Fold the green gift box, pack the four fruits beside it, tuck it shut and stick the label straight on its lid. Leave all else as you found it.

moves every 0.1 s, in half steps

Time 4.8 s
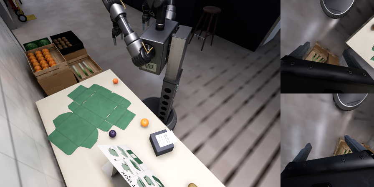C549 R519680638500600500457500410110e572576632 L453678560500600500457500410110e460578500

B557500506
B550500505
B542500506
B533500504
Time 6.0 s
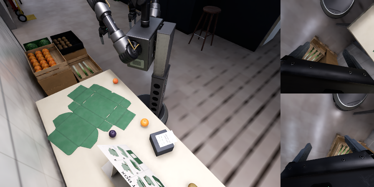C549 R481680646500600500465500406110e536576645 L422678563500600500465500406110e434578505

B500500546
L499498498 B500500552
B500500559
B500500566
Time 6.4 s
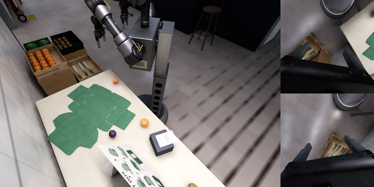C549 R460680638500600500480500402110e516576645 L415678547500600500480500402110e435578492

B500500572
L499500496 B500500576
R499498498 B499500579
R499498498 B499500583
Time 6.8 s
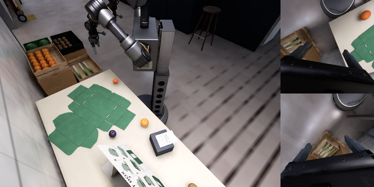C549 R433680621500600500502500400110e487576641 L410678521500600500502500400110e441578473

B500500584
B500500586
B500500586
B500500587
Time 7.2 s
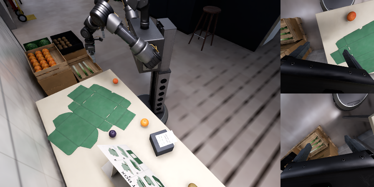C549 R411680598500600500524500403110e456576628 L410678497500600500524500403110e453578454

B500500587
B500500585
L502500499 B500500583
B500500579
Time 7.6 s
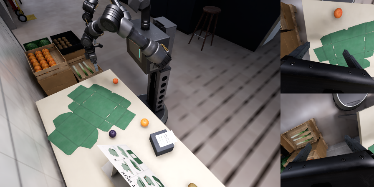C549 R393680568500600500547500412110e429576608 L416678469500600500547500412110e468578439

B500500575
B500500570
B500500564
B500500557
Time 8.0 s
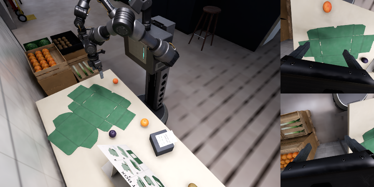C549 R383680540500600500564500423110e411576586 L427678448500600500564500423110e483578429

R501500502 B500500551
L499500502 B500500544
R501500502 B500500535
B500500528
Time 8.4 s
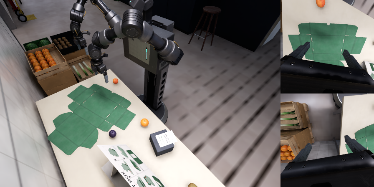C549 R380680522500600500573500432110e402576571 L435678436500600500573500432110e494578424

R501500504 B499500519
B499500511
R501500504 L499498502
hold
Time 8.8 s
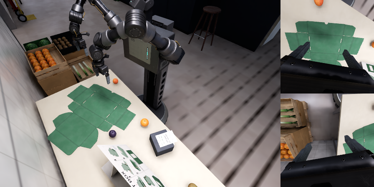C549 R380680517500600500576500435110e400576567 L438678433500600500576500435110e497578424

hold
hold
L502500499
hold
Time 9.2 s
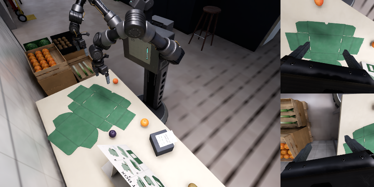C549 R380680517500600500576500435110e400576567 L438678433500600500576500435110e497578424

hold
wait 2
R500500500
R499500504498498501500
R497502511496498499500
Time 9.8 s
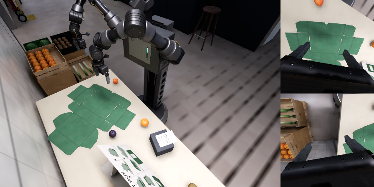C549 R380680517500600500576500435110e400576568 L438678433500600500576500435110e497578424

R495504518493496498500
R492506523491494498500
R492508525489492497500
R495514526487490497500
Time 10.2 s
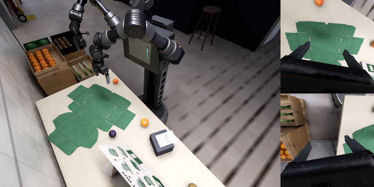C549 R379681522502600493579495438110e400580577 L438678433500600500576500435110e497578424

R497520526482488497500
R500528523480484495500e499562573
R505536517478480494500e495576572
R511544509478474494500e492586567
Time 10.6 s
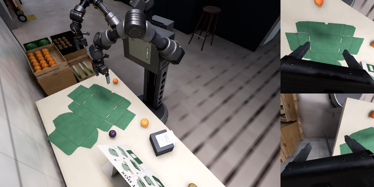C549 R379687526507598480584484449110e401593592 L438678433500600500576500435110e497578424

R516548498476470496500e491592557
R520552484474466497500e486600547
R529556469472460497500e479610535
R534556457472456497500e472610518
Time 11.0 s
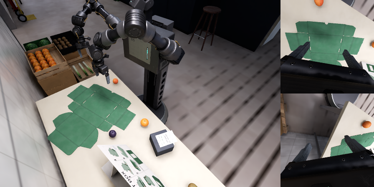C549 R383697524516592465593474475110e398613602 L438678433500600500576500435110e497578424

R540556443471450500500e467610501
R541548432470446504500e464604483
R547542423469442507500e459598472
R551534415469440509500e456588454
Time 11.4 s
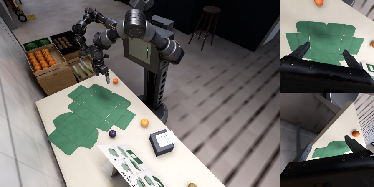C549 R391708511530584455595475517110e390635600 L438678433500600500576500435110e497578424

R553528415472438510500e453578443
R552522417473438514500e452564430
R548514420474438518500e453546422
R548510426476438519500e456530417
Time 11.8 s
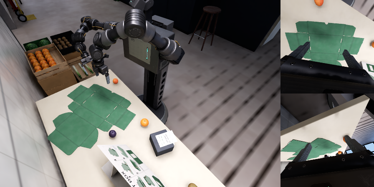C549 R402713494543578455579491560110e381648586 L438678433500600500576500435110e497578424

R544504436478440519500e460518416
R540502443481442520500e464504416
R533500454483448519500e471494425
R527498461484454519500e474490428
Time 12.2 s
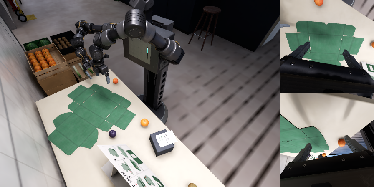C549 R409713483549579462552508585110e373650569 L438678433500600500576500435110e497578424

R520498467488458518500e480486435
R515498473490464515500e484486444
R511496480493470512500e490484455
R509498487494478510500e490484465
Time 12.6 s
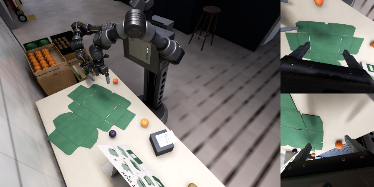C549 R413713476549582470524520595110e370647557 L438678433500600500576500435110e497578424

R506498492496484509500
R503498495
R501498498499496502500
hold
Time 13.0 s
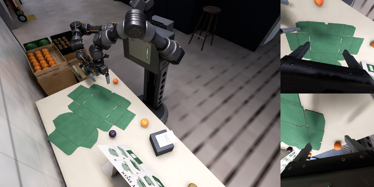C549 R414713475548584473514523596110e369645554 L438678433500600500576500435110e497578424

hold
R498498499499494502460 L509504495500482500460
R493496498498486507460 L519510493500462500460
R488494495497476511460 L530516488499442498460
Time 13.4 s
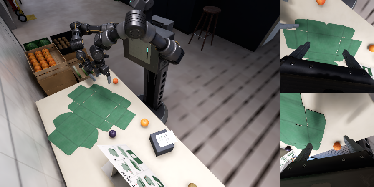C549 R413712475547584474508525597096e369645552 L440679433500600500583500445102e498578422

R484492494496470516460 L537518484499428498460
R482490495495468518460 L541520482499420498460
R482490497495468518460 L541522482499418498460
R482492497497468519460 L541522482499420498460
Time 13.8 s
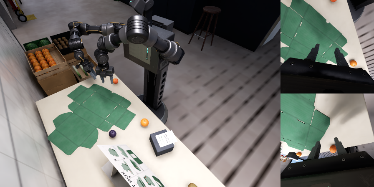C549 R410711474542589481484528595038e368642547 L448683429502600500600498496044e501581413

R482492497499468519462 L541522482499420498460
R482492495499468519500e500466463 L541520482497418497470e515512465
R480492495499468519500e501454465 L541520482497418497500e514510469
R480490495500468521500e502448464 L541520484495420497500
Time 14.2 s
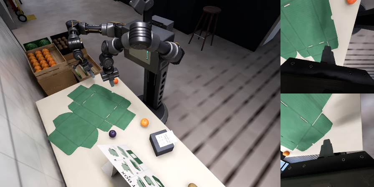C549 R406709473535593488462525589000e368635539 L455687426503600500590497544000e504584405

R480490495500470521500e506450463 L543522484496420499500
R482490495502470522500e506452461 L543522482496420499500
R480490495502470522500e510452460 L542522480496418499500
R480492495504470522500e512450459 L541522482496418499500
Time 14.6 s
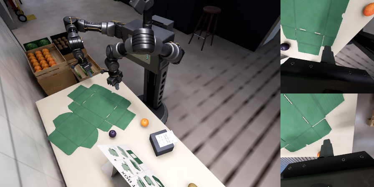C549 R402707472520598496438516577000e369625531 L464692422504600499545499589000e507587397

R480492495504470522500e515448458 L541522482496420499500
R480490495504472524500e519446455 L541522484496420499500
R478490496504472524500e521448457 L543522482494418500500
R478494496506474523500e519462457 L544522479494418500500
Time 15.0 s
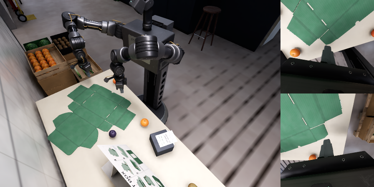C549 R398706471507600501424505564000e373615523 L472696419505600499496501600000e511591391

R480500495506476521500e516476460 L545522481494420500500
R489520497504484513500e506504469 L543522482494420502500
R496540499e497526480 L541524482492418502500
R500552500e494534485 L539530483492422502500
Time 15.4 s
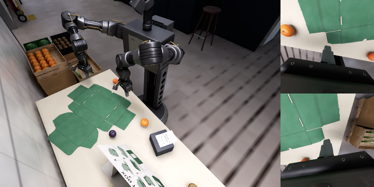C549 R395709470494600504415493553000e374614517 L482701415505600497437506577000e516594385

R500554500 L534540487494432502500
R501552502 L523568492498458501500
R502548499 L511592495
R500542500 L501590498500498500500e462574490
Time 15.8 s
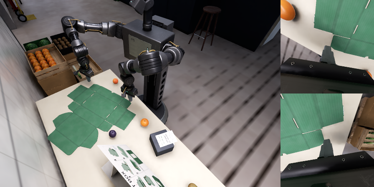C549 R395720470494600504415493553000e373621514 L487714413506600497415507553000e514605380

R498534501e496530495 L500572500
R501518502e494526502 L501538502498500501500
Re497512503 L501512502
L500498500
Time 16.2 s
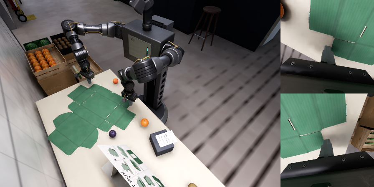C549 R395724470495600504415493553000e372626514 L487724413506600496415507553000e509613379

hold
hold
hold
R500512500 L501512502
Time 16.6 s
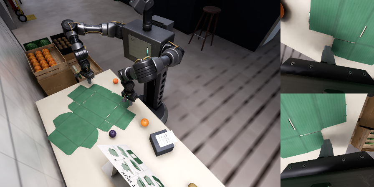C549 R395724470494600504415493553000e372626514 L487724412506600496415507553000e510613379

R500524500 L501524502e497536490
R500532500 L501532502e500552484
R500530500 L501530502e500546485
R500524500 L501524502500498500500e498530492
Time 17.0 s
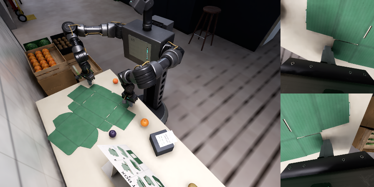C549 R395729470494600504415493553000e372630512 L487729413506600496415507553000e509621377

R501518502 L502518501e496518499
R501510502 L502510501
hold
hold
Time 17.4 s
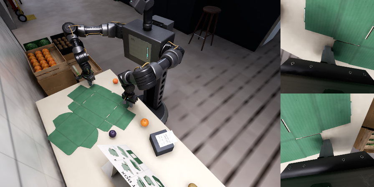C549 R395731470494600503415493553000e372631512 L487731413505600496415507552000e509622377

R505506496 L493506504
R510502491 L485500504
R512494490 L483492507
R510482491 L490480503500502500500
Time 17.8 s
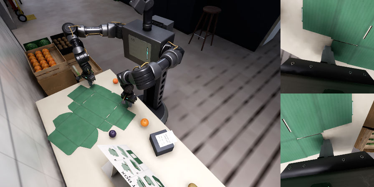C549 R395731469494600504415493553000e373631511 L485730414507600496415508552000e508622378

R510466493 L489468505
R516458491 L488458508
R520456488 L481456514
R522458483 L477458515
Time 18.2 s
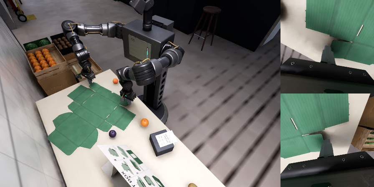C549 R397723468493600505416492553000e374626510 L484723414507600495415508553000e508616379

R528462482 L472462518
R528468482 L472468518503500503500
R507484494495500491500 L491482505507500509500
R482504509489500484500 L518502489509500516500
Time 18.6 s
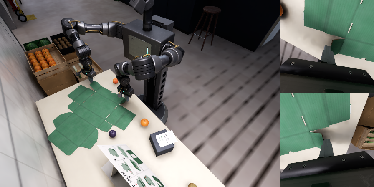C549 R401717466494600504415492553000e375621509 L480717417506600496415507553000e509611381

R468530519486500479500 L532530481512500522500e575532442
R470548519485500475500 L531548483515500525500
R483558513485500475500e479552574 L518558489515500525500
R495556504485500475500e486546556 L507556494515500523500
